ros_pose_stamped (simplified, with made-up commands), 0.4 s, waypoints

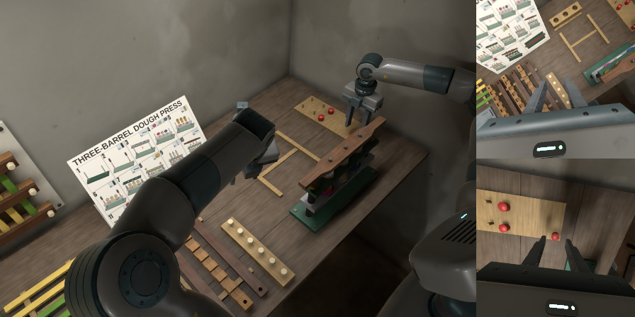R 577 -565 73, -1 0 -100, -100 -1 1, 51. L 544 9 314, 34 -16 -93, -43 -90 0, 47. Base. Camera 113 351 997, 53 -41 -75, -66 -75 -6
right_pose: {position: {x: 0.5767, y: -0.5648, z: 0.0730}, orientation: {x: 0.711, y: -0.703, z: -0.003, w: 0.001}}
right_gripper: {position: 0.0506}
left_pose: {position: {x: 0.5436, y: 0.0095, z: 0.3141}, orientation: {x: 0.957, y: -0.218, z: 0.185, w: 0.041}}
left_gripper: {position: 0.0466}
base: {forward: 0.0000, left: 0.0000, turn_left: 0.000}

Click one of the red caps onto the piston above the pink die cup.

right_pose: {position: {x: 0.5783, y: -0.5652, z: 0.0280}, orientation: {x: 0.711, y: -0.703, z: -0.001, w: -0.001}}
left_pose: {position: {x: 0.5435, y: 0.0098, z: 0.3141}, orientation: {x: 0.957, y: -0.218, z: 0.185, w: 0.042}}
base: {forward: 0.0000, left: 0.0000, turn_left: 0.001}
